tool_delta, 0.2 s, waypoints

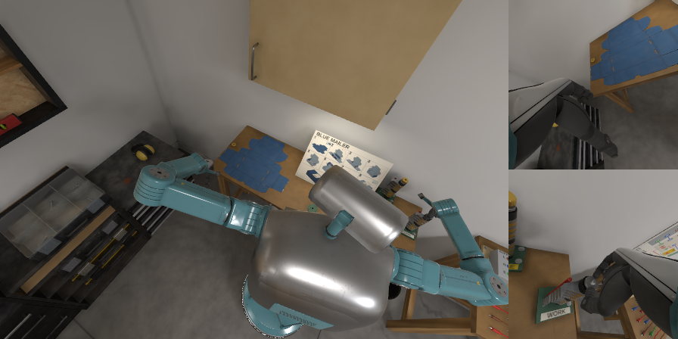R 870 974 423, 0 100 1, 95 0 31, 12, tips 16 28 106, 17 65 108, 7 45 63. L -185 957 607, -1 98 -17, -5 -17 -98, 96, tips 15 12 123, 21 -106 124, 4 -106 125. Base. Camera 1149, 3 82 57, 100 -4 0

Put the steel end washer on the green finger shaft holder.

R500500503500500500488t500504498i501493497m500500500 L500500500 B500500500
